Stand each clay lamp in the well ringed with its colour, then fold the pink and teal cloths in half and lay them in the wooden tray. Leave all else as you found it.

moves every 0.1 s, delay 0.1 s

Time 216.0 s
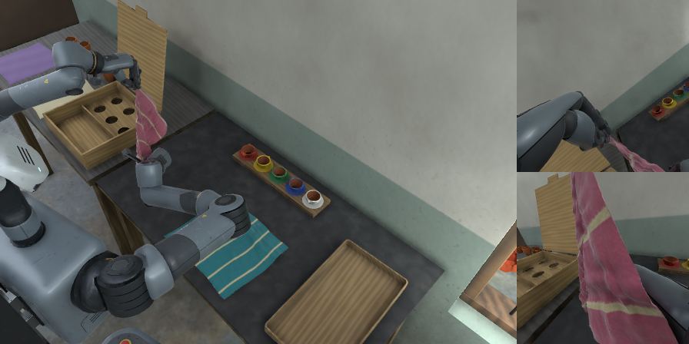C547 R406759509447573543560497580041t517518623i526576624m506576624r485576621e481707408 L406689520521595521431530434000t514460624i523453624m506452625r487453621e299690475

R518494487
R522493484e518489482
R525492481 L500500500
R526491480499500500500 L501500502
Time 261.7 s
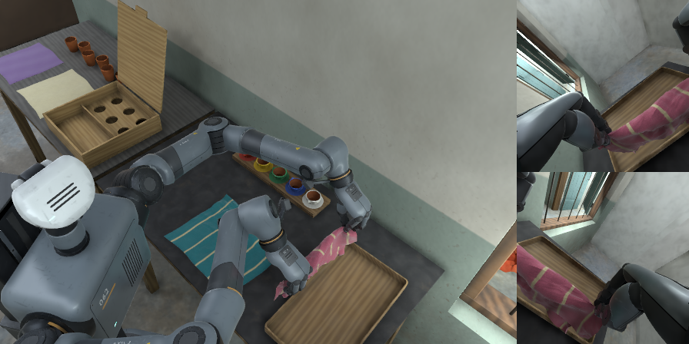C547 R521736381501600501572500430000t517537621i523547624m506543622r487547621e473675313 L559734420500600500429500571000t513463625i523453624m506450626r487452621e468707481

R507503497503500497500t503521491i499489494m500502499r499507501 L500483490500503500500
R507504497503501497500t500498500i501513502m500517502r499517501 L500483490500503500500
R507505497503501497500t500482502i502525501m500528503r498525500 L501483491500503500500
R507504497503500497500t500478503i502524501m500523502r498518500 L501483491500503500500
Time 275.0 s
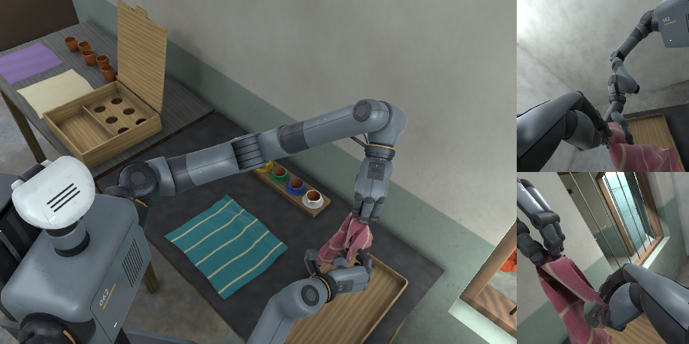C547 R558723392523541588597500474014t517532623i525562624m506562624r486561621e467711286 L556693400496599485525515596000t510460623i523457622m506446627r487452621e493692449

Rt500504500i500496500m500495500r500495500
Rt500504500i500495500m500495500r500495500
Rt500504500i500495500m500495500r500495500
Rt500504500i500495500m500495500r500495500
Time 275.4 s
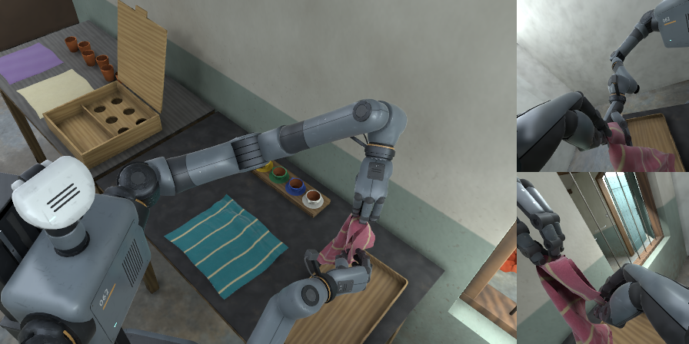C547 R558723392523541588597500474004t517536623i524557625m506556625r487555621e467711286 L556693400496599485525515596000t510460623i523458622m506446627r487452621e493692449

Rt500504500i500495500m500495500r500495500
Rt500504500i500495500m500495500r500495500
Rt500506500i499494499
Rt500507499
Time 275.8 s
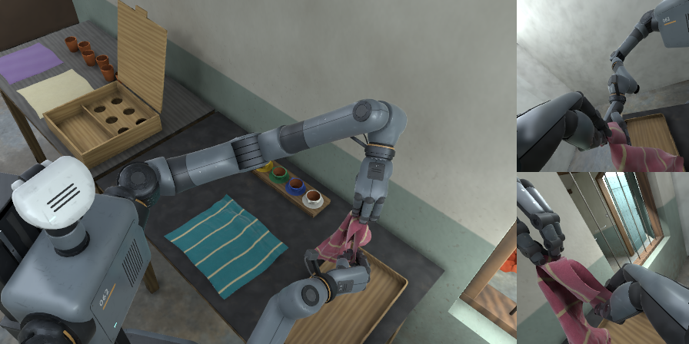C547 R558723392523541588597500474000t517538624i524553626m506551625r487549621e467711286 L556693400496599485525515596000t510460623i523458622m506446627r487452621e493692449

Rt501511497i499492498m500496498
Rt502520492i499488495m500493496
Rt503526489i499484493m500491495
hold
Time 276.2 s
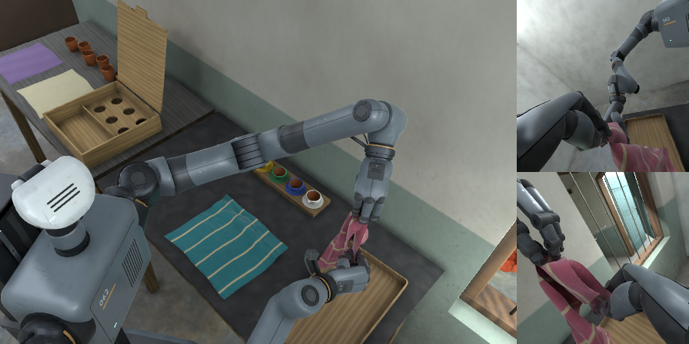C547 R558723392523541588597500474000t517540625i524552625m506550626r487547621e467711286 L556693400496599485525515596000t510460623i523458622m506446627r487452621e493692449

hold
hold
hold
hold
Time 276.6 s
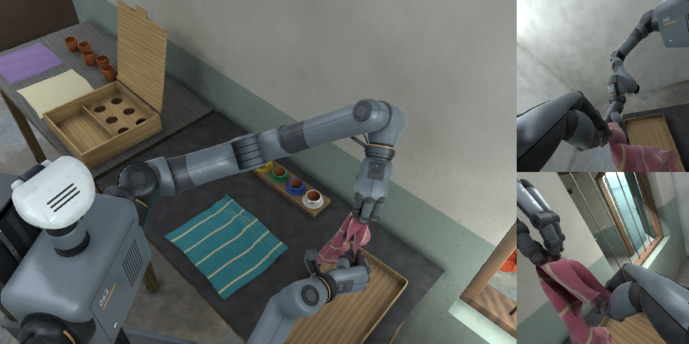C547 R558723392523541588597500474000t517541624i524552625m506549625r487547621e467711286 L556693400496599485525515596000t510460623i523458622m506446627r487452621e493692449

hold
hold
hold
hold
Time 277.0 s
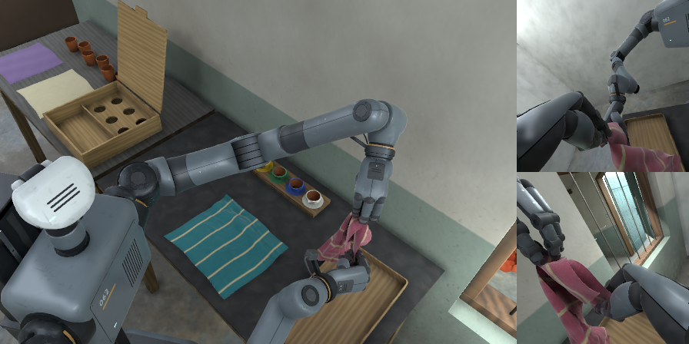C547 R558723392523541588597500474000t517541624i524552625m506549625r487547621e467711286 L556693400496599485525515596000t510460623i523458622m506446627r487452621e493692449

hold
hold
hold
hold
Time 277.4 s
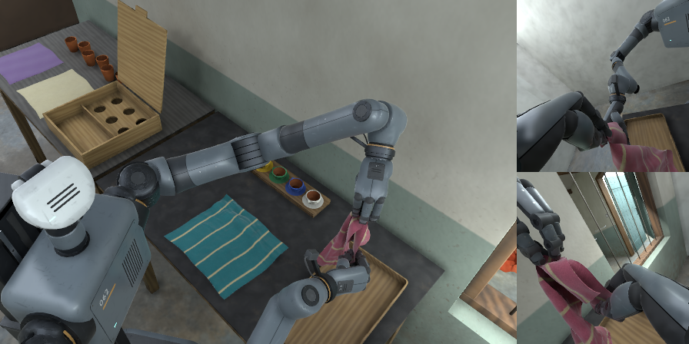C547 R558723392523541588597500474000t517541624i524552625m506549625r487547621e467711286 L556693400496599485525515596000t510460623i523458622m506446627r487452621e493692449

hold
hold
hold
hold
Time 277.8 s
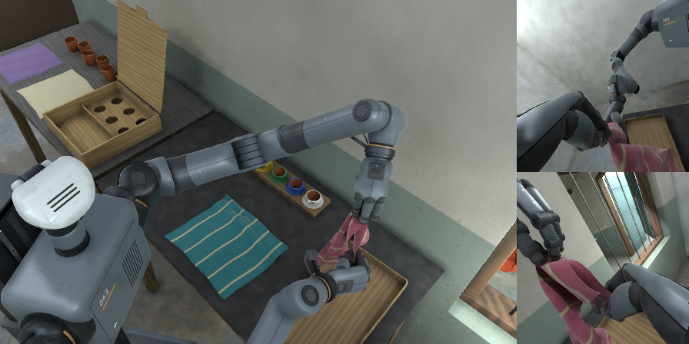C547 R558723392523541588597500474000t517541624i524552625m506549625r487547621e467711286 L556693400496599485525515596000t510460623i523458622m506446627r487452621e493692449

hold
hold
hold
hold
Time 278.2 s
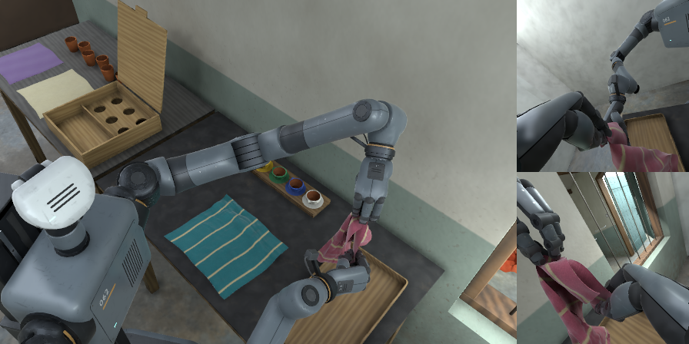C547 R558723392523541588597500474000t517541624i524552625m506549625r487547621e467711286 L556693400496599485525515596000t510460623i523458622m506446627r487452621e493692449

R499494497497500500500 L500500501499500500500
R498488494494500501500 L500500503498500501500
R497481489490500503500 L501499505496500501500
R496475485487500504500 L501499507495500501500
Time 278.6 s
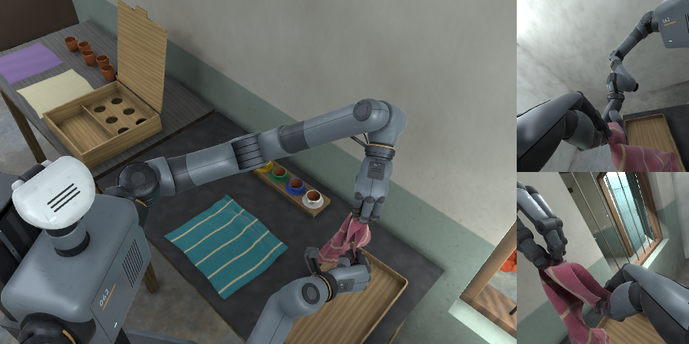C547 R557721391523545586597500474000t517541624i524552625m506549625r487547621e467706284 L556693400496599484525517595000t510460623i523458622m506446627r487452621e493692449

R496470483484500504500t503523490e497438496 L501500508495500501500
R496470484483500504500e494439501 L501500508494500502500t513459477i499517490
R497471486483500504500e493447506 L502500508495500502500t511471486i499507496m500510493r499494501
R497473490484500504500e494457511 L502501507496500501500t508498497i501486502m500491499r499487501
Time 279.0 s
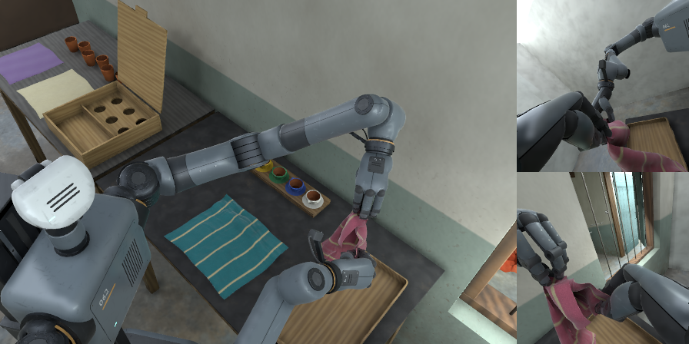C547 R556709384520564574597500474000t517541624i524552625m506548625r487547621e466682282 L557693403494597476525525594000t510460623i523458622m506446627r487452621e493693451

R499476494484500504500 L502501506t507518500i502474503m500480499r498477500
R500479499485500504500 L501501506499500500500t508523501i503469503m500484499
R501480503485500504500 L501501506t505523501i502476500m500487498r499491499
R501482504485500504500 L501502506t501509501i501490500m500495499r499494499
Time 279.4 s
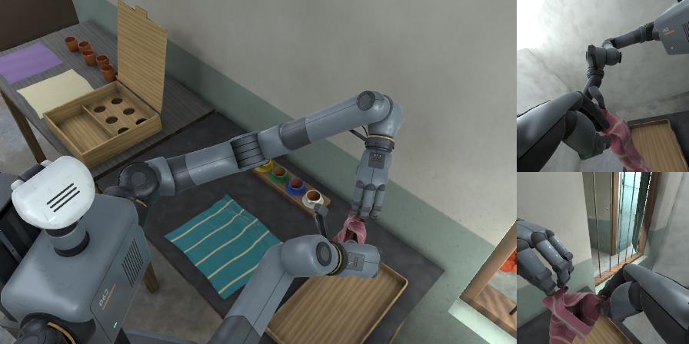C547 R555699380515581557597500474000t517542624i524552625m506548625r487547621e465666289 L557693406493596472525529593023t516472623i525435625m506431626r486432622e492693451

R500483503486500504500 L501502506501497501500i500498500m500498500
R498486502488500503500 L501501507502495502500t499498500r500497500
R495490500490501502500 L500500509503491502500
R493493498492501502500 L499500510504487503500i500501500e491501519
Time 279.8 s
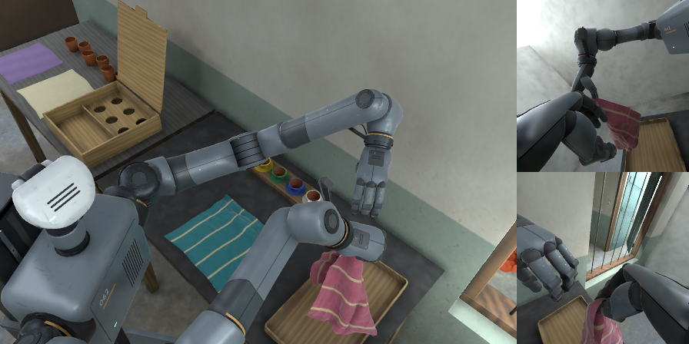C547 R554693381510591540597501475000t517542624i524553625m506549625r487547621e465660299 L558694409492596473521528594039t517481624i526425625m506426625r485426621e492693453

R492495497493501502500 L498501512505485504500e490502520
R491496497494502501500e496490505 L499500513505485505500e490502517
R492496497494502501500 L500501512505484505500
R492496496494501502500 L499500512505484505500
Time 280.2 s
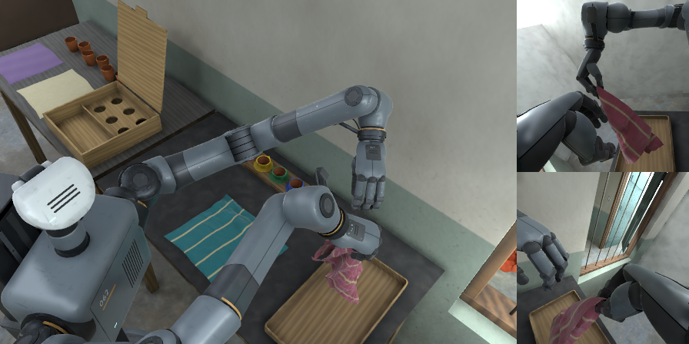C547 R551690380508595529596500472000t517542624i524553625m506548625r487547621e464656302 L558695414492597478498522598037t517480623i526426625m506426625r485426621e488694460

R491497496494501502500 L499501512505484506500
R492497497494501502500 L500500512504484506500
R492497497494501502500 L500501512503484506500
R492496497494501502500 L500501513503483506500
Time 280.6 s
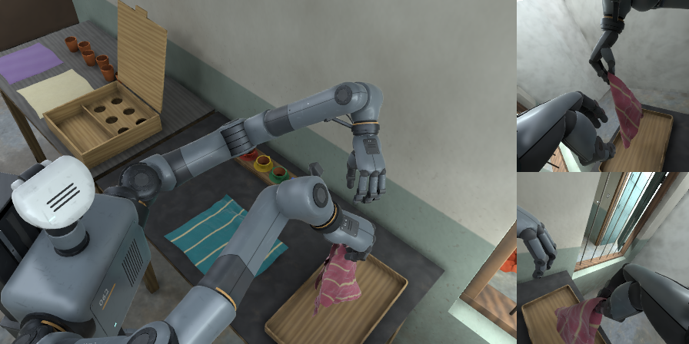C547 R547689378506598520596500471000t517542624i524553625m506548625r487547621e463653304 L557695420488598483473513595037t517480623i526426625m506426625r485426621e484694466

R491497498494501502500 L499501513502483507500
R491497497494501502500 L499500513502483507500
R492497497495501502500 L500501513502484507500
R493497497495501502500 L500500511501485506500
